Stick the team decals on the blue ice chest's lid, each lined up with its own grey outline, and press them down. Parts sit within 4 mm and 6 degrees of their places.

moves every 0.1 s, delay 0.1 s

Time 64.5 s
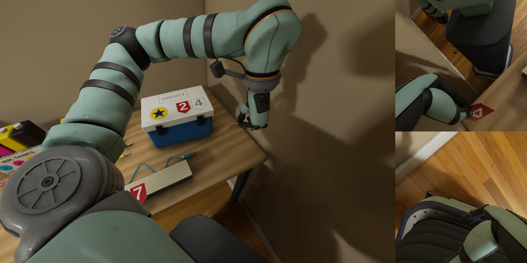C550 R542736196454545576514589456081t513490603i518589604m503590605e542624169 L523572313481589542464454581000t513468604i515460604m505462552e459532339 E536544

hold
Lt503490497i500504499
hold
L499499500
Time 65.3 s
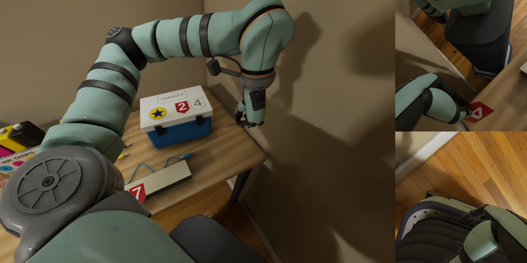C550 R541736196454545576514589456081t513490603i518589604m503590605e541624169 L520572318482588543463453580000t513466604i514458605m505462552e451531339 E536544

L464499553502502498500
L464499554503501498500
L464499554503501498500
L465499553503501499500
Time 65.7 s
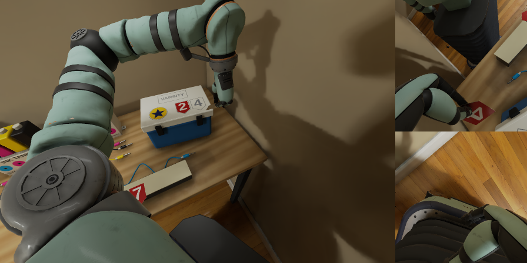C551 R542736196454545576514589456081t513490603i518589604m503590605e542624169 L505573341486588546464452580000t513467604i514458605m505462552e432530335 E536544

L471506544503501499500
L478513533
L488515518502501500500
L496515505
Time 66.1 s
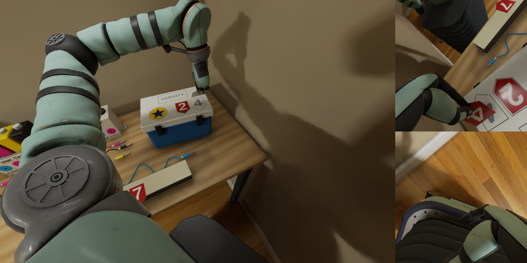C551 R542736196454545576514589456081t513490603i518589604m503590605e542624169 L494577359488587548464451579000t513467604i514458605m505462552e426532333 E536544

L500509499
hold
hold
hold
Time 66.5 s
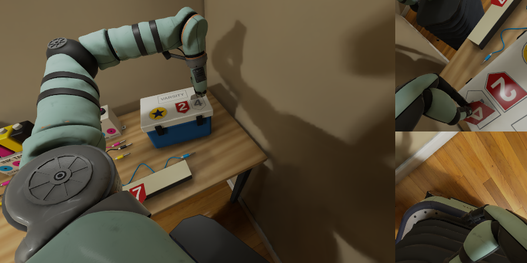C550 R542736196454545576514589456081t513490603i518589604m503590605e541624169 L493580359488586549464450579000t513467604i514458605m505462552e425533333 E536544

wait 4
Lt501493498i501507497
hold
hold
L500499498
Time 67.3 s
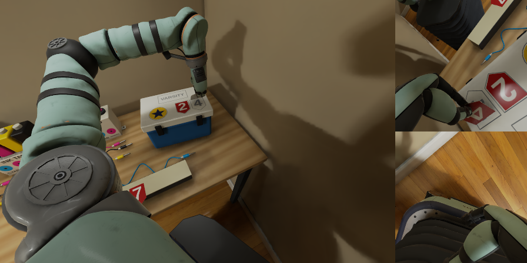C550 R542736196454545576514589456081t513490603i518589604m503590605e542624169 L493580359488586549464450579000t513467604i514458605m505462552e425533333 E536544

L500500497500501499500
L499504498
L499508499
L500509499499500500500
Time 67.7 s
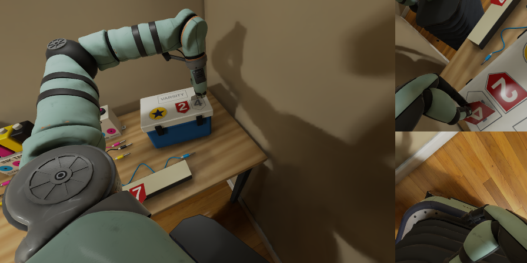C550 R542736196454545576514589456081t513490603i518589604m503590605e542624169 L493582359489587549465451580000t513467604i514458605m505462552e425534333 E536544

L500509498498500500500
L500507497496500499500
L501505497494500498500
L501503498491500497500
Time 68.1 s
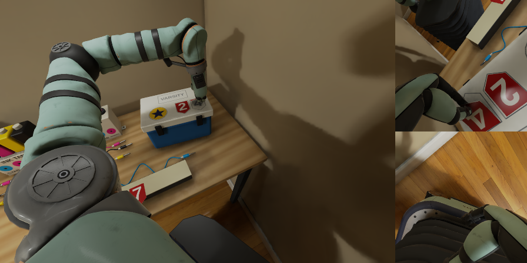C551 R542736196454545576514589456081t513490603i518589604m503590605e542624169 L493587358490589545464455582000t513467604i514458605m505462552e425536333 E536544

L500502499488500497500
L500501499486500496500
L500501500485500496500
L499501501485500496500
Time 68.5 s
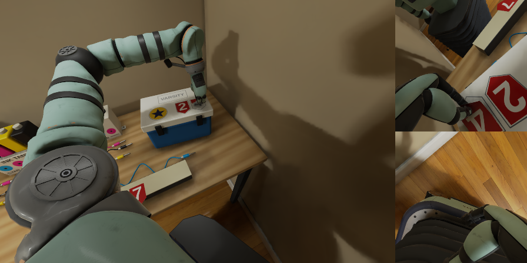C550 R542736196454545576514589456081t513490603i518589604m503590605e542624169 L494588358494595530462470588000t513467604i514458605m505462552e426538334 E536544

L499502501485500496500
L499502501486500496500
L499502502486500496500
L499503502485500496500
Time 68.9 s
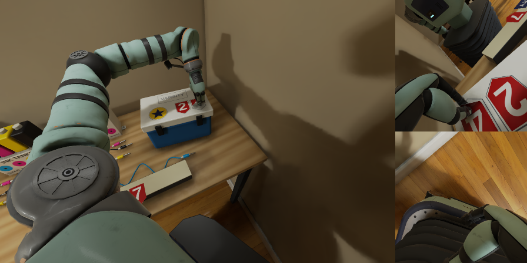C551 R542736196454545576514589456081t513490603i518589604m503590605e542624169 L494590358501600507461494592000t513466604i514458605m505462552e429541336 E536544

L499505502485500496500
L499503501491500497500
hold
hold
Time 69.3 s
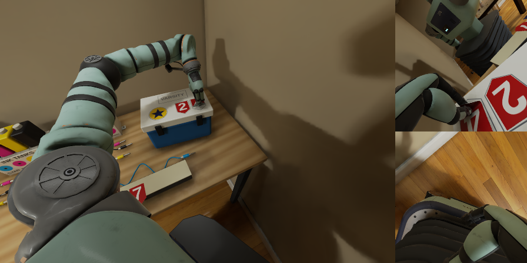C550 R542736196454545576514589456081t513490603i518589604m503590605e542624169 L494591359507599487462515591000t513466604i514458605m505462552e433545337 E536544

L500503499500500501500t502492497i502510496m500500501
Lt503486494i503516493
Lt503483493i503518491
Li503518491
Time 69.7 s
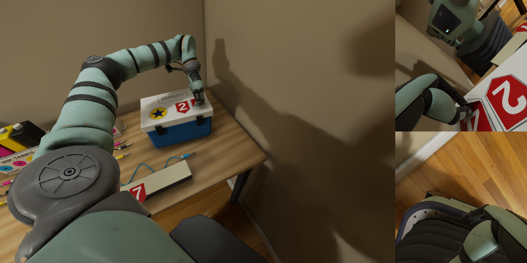C550 R542736196454545576514589456081t513490603i518589604m503590605e542624169 L494591359506599486462515591000t513466603i515458605m505462553e433545338 E536544

hold
Li503518491m500500499
Lt501500500i501505498m500500499
Lt501500500i499496501m500500501
Li499496501m500500501
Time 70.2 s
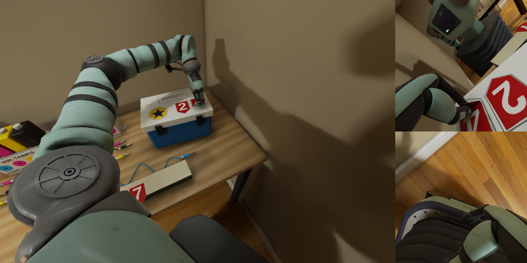C550 R542736196454545576514589456081t513490603i518589604m503590605e542624170 L494591359506599486462515591000t513466603i515458605m505462553e434545338 E536544

Li498490502
Li498490502
Lt500501500i498490502
Lt500501500i498490501
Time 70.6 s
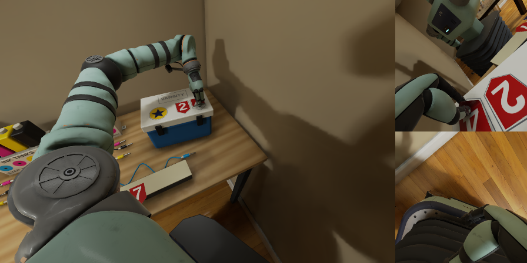C550 R542736196454545576514589456081t513490603i518589604m503590605e542624169 L494591359506599486462515591000t512464603i513450607m505462554e434545337 E536544

Li499490501
Lt501501501i499490501
Li498490501
hold
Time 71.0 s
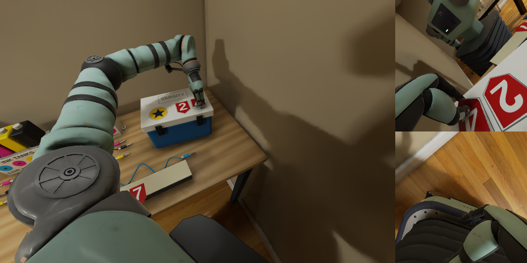C551 R542736196454545576514589456081t513490603i518589604m503590605e542624169 L493591359506599487462515591000t512463602i512441608m505462554e434545337 E536544

Li498490499
hold
Li499491500
L500502498i499492499
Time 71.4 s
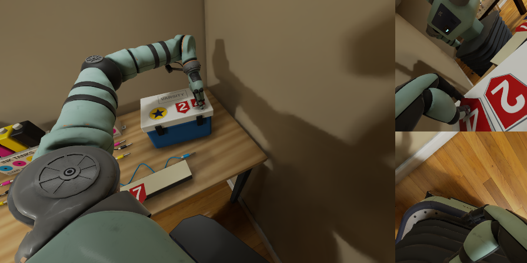C550 R542736196454545576514589456081t513490603i518589604m503590605e542624169 L494591359506599487462515591003t513464603i511435608m505462554e433545337 E536544

Li499491499
Li499490498
Li499490498
Li499491498
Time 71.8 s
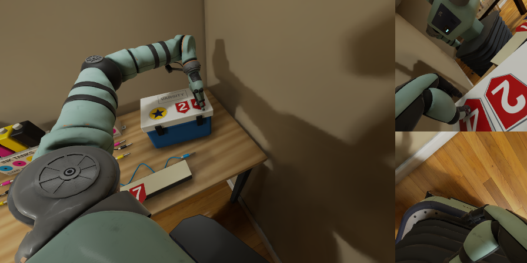C550 R542736196454545576514589456081t513490603i518589604m503590605e542624169 L494591359506599486462515591009t513464603i510423607m505462554e433545337 E536544

L500499498i499492498
L500496498501500501500i499493498
L500496501502500501500
L500498505503500502500i502494498
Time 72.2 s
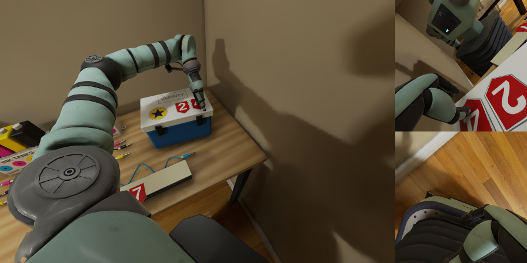C551 R542736196454545576514589456081t513490603i518589604m503590605e541624169 L493591359506599487461514591015t513465603i509414604m505462554e433544337 E536544

L500502503503500502500i505493498
L500505500i505493498
L500504499i506495498
L501503497i504497499
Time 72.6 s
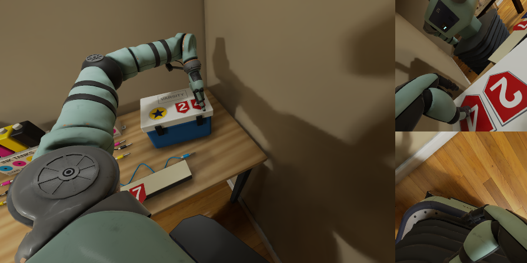C550 R542736196454545576514589456081t513490603i518589604m503590605e541624169 L493591360504599490461511592017t513465603i513408603m505462554e434544338 E536544

L503498489
L505494480i501500500
L504498484i501500500
L501504492
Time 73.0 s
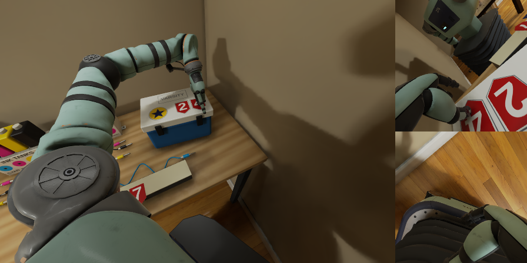C551 R542736196454545576514589456081t513490603i518589604m503590605e541624169 L495591355504599490461510592019t513465603i517406602m505462554e431544336 E536544

L500505497i501500500
L499503500i501500500
L497499511
L495494523
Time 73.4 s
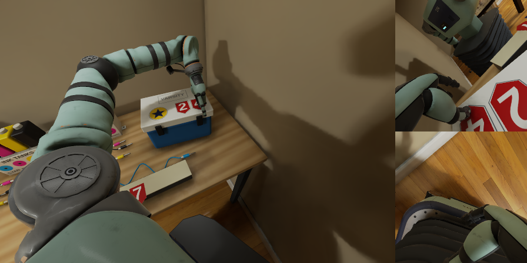C550 R542736196454545576514589456081t513490603i518589604m503590605e542624169 L495592356504599490461510592017t512463603i518405602m505462554e432544337 E536544

L494494525
L494498521
L496502512
L499505503
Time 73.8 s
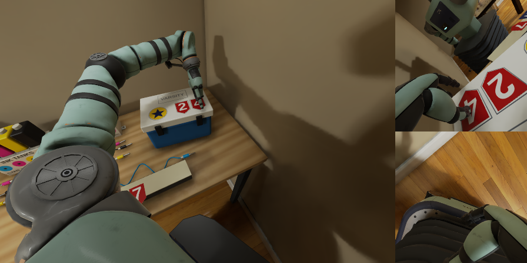C551 R542736196454545576514589456081t513490603i518589604m503590605e541624169 L492591365504599490461511592019t513465603i518405602m505462554e437544338 E536544

L499504499
L500503498
L500498498500500500500
L500492499
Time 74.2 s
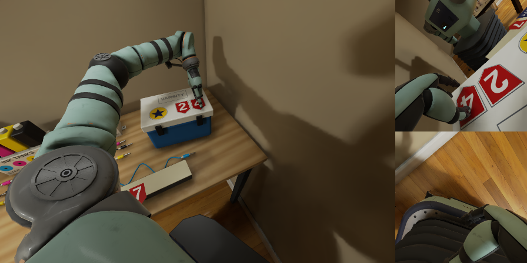C550 R542736196454545576514589456081t513490603i518589604m503590605e542624169 L492591366504599490461510592018t512465603i518405602m505462554e438544339 E536544

L500482499
L500473498
L500467497
L500465498
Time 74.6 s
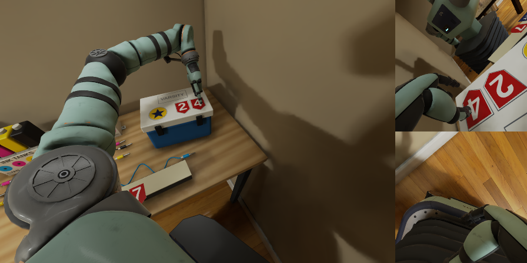C551 R542736196454545576514589456081t513490603i518589604m503590605e541624169 L492585366504599490461511592019t513465603i518405602m505462554e438541338 E536544

L500470499
L501479499
L500489499
hold
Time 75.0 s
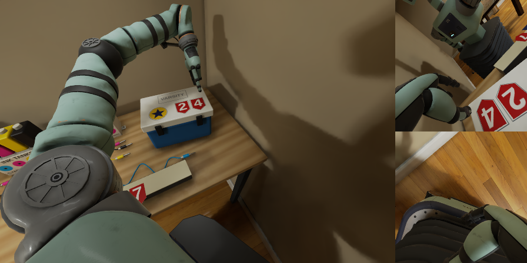C551 R542736196454545576514589456081t513490603i518589604m503590605e541624169 L492572366504599490461511592019t513465603i518405602m505462554e439535338 E536544

L500498498
hold
hold
B498498506
B493493517
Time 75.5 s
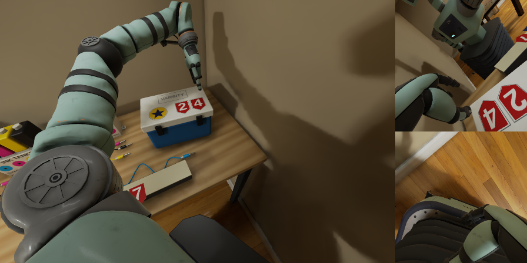C551 R542736196454545576514589456081t513490603i518589604m503590605e541624169 L492572366504599490461511592019t513465603i518405602m505462554e439535337 E536544

B488488530
B484484542
B480480553
B476476562
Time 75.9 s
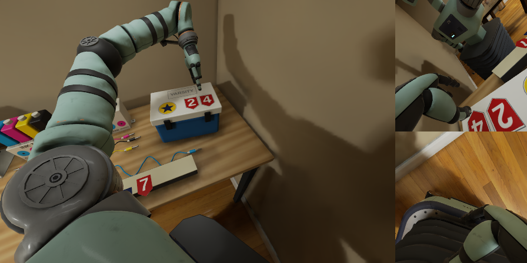C551 R542736195454545576514589456081t513490603i518589604m503590605e543624168 L492572366504599490461511592019t513465603i518405602m505462554e436535334 E536544

B474473568
B473471572
B472470574
B472470574
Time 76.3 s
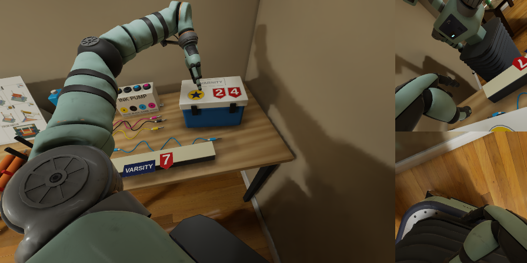C551 R542736196454545576514589456081t513490603i518589604m503590605e544624168 L492572366504599490461511592019t513465603i518405602m505462554e436535334 E536544

B473472571
B475474566
B478477558
B482481549
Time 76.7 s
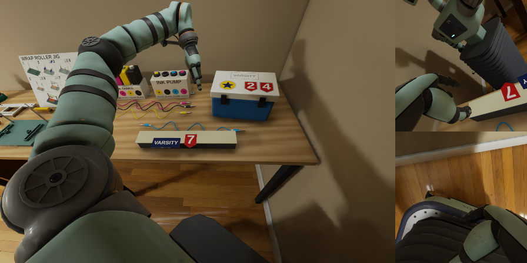C550 R542736197454545576514589456081t513490603i518589604m503590605e542624170 L492572366504599490461511592019t513465603i518405602m505462554e439535338 E536544

B486486538
B490490525
B495495512
hold
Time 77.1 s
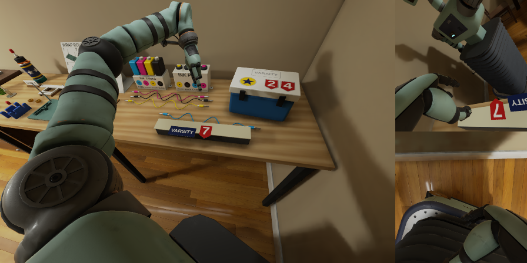C550 R542736197454545576514589456081t513490603i518589604m503590605e542624170 L492572366504599490461511592019t513465603i518405602m505462554e439535338 E536544

hold
hold
hold
hold
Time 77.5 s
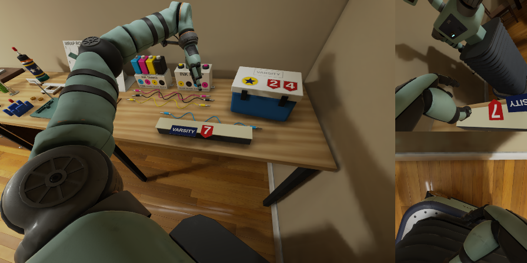C551 R542736196454545576514589456081t513490603i518589604m503590605e542624169 L492572366504599490461511592019t513465603i518405602m505462554e439535337 E536544

L493498495501504500500t500517501i494515503m500501509
L485499493503510501500i494521503
L473498491506519502500i496521503
L462498488508526502500i499516501m500500502
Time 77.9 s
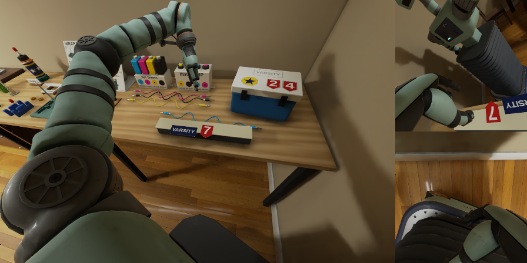C551 R542736196454545576514589456081t513490603i518589604m503590605e541624169 L487572365502600493472507596023t513479604i513422605m505463561e435532336 E536544

L459498489509530501500i500513500
L461498492510531500500t500502500i500507500
L466498495510531499500t501495499
L470498498509530499500t501500500i500502500
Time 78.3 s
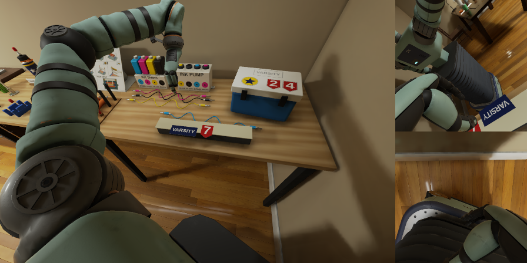C550 R542736196454545576514589456081t513490603i518589604m503590605e542624169 L470572362502600507516493599020t512482604i513436605m505463562e424525330 E536544

L474499500509530498500t500498500i500505499
L479499500508531496500t500492499i501513498m500500498
L483498500508531495500t500499500i500503500m499500500
L487498499508530494500t500503501i500497501m500500501
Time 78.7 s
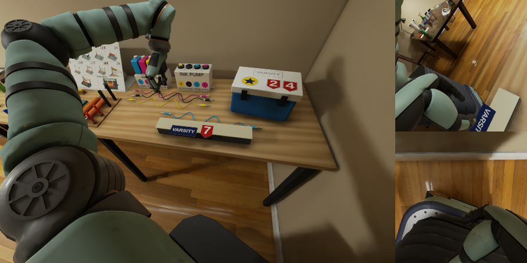C551 R542736196454545576514589456081t513490603i518589604m503590605e542624169 L460572362513598517557478579010t513477604i513444604m505463561e415522324 E536544

L491499497506530494500t500506501
L495499496505530493500
L498500494505530492500
L500502491504530491500
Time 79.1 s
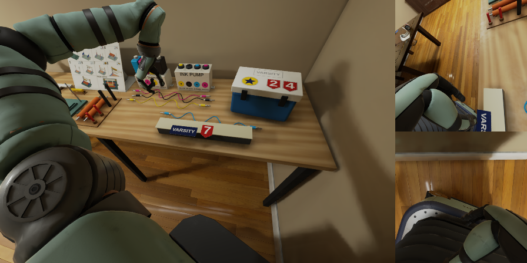C550 R542736196454545576514589456081t513490603i518589604m503590605e542624169 L457573362531594516583465543018t513482605i513439606m505463563e406523318 E536544

L502505487503529491500
L504510483502529491500
L505520479500530490500
L505531478499528491500
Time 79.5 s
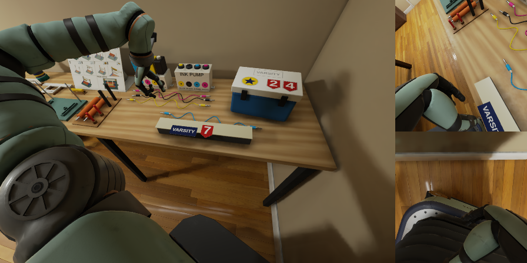C550 R542736196454545576514589456081t513490603i518589604m503590605e542624169 L459577356548588501588452501018t513482605i513439606m505463563e399524311 E536544

L503545485499517494500
L501555493499507497500
L501554497500502499500
L500547499
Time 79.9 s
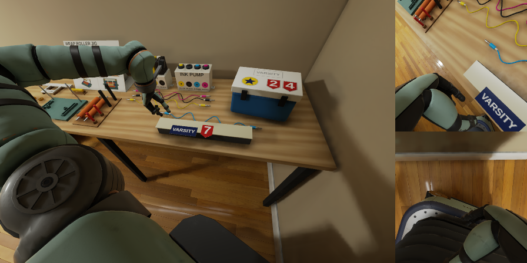C550 R542736196454545576514589456081t513490603i518589604m503590605e542624169 L460598350553584488582445482018t513482605i513439606m505463563e399527312 E536544

L500532499
L499518499
L499507499
L500501499
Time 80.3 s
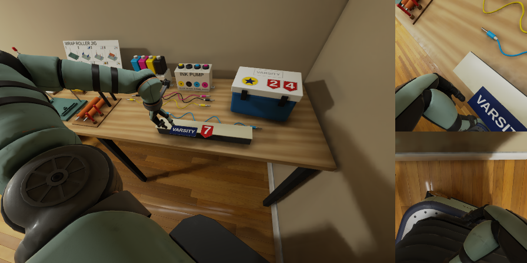C551 R542736196454545576514589456081t513490603i518589604m503590605e542624169 L460611350553584488582445482018t513482605i513439606m505463563e401528314 E536544

hold
hold
L500505500
L500512501
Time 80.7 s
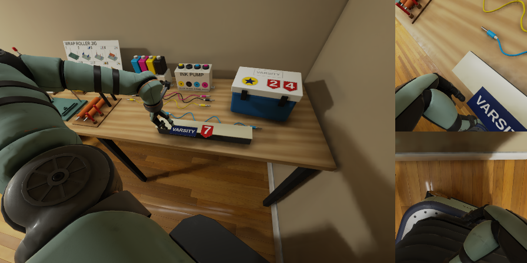C550 R542736196454545576514589456081t513490603i518589604m503590605e542624169 L460612350553584488582445482018t513482605i513439606m505463563e401528315 E536544

L501513500
L502511499
L503508498e507500506
L505505498501500500500
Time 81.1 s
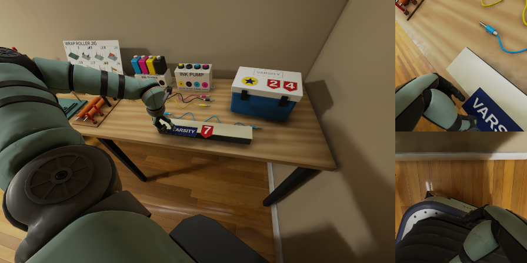C551 R542736196454545576514589456081t513490603i518589604m503590605e542624169 L461619350553584488582445483018t513482605i513439606m505463563e404530318 E536544

L506502498
L506502497
L505500498
hold
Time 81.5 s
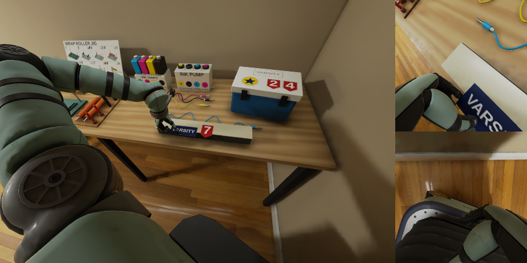C551 R542736196454545576514589456081t513490603i518589604m503590605e542624169 L463620350553584488582446482018t513482605i513439606m505463563e406530320 E536544

L501494499
L501490498
L502488498
L503487498
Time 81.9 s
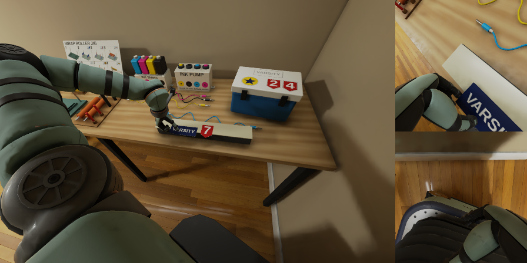C551 R542736196454545576514589456081t513490603i518589604m503590605e542624169 L464617350553584489582445482019t513482605i513439606m505463563e405529319 E536544

L504487497
L505489497i500501500
L505491498
L505492498i500501499
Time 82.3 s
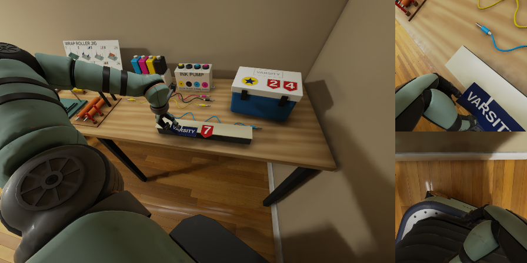C550 R542736196454545576514589456081t513490603i518589604m503590605e542624169 L465614349553584489582446482019t513482605i513439606m505463563e405529318 E536544

hold
L501497499i499501499
hold
hold
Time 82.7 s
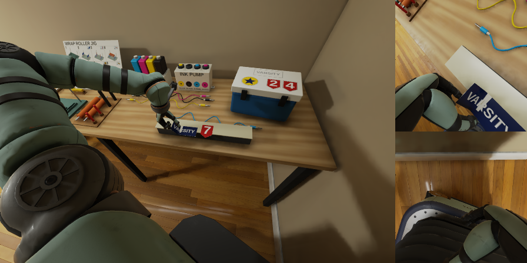C551 R542736196454545576514589456081t513490603i518589604m503590605e542624169 L466613349553584489582445482019t513482605i512439605m505463563e405528319 E536544

Li500501500
hold
hold
L499497499
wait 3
